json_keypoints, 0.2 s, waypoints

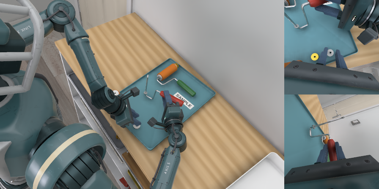R 518 -177 87, 67 74 -7, 10 0 100, 24. L 372 -150 59, 45 -34 -83, -60 -80 0, 25. Base. Camera -28 -450 908, 48 34 -81, 64 -76 6
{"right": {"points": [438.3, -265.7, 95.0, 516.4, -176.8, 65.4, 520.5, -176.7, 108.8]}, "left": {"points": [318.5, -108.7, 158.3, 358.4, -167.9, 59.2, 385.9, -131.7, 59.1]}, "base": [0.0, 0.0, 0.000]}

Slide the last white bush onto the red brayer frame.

{"right": {"points": [437.8, -265.4, 92.6, 517.6, -176.7, 75.4, 519.2, -176.7, 96.5]}, "left": {"points": [318.5, -108.0, 154.9, 358.9, -167.7, 56.4, 386.5, -131.6, 56.2]}, "base": [-0.1, 0.1, 0.000]}
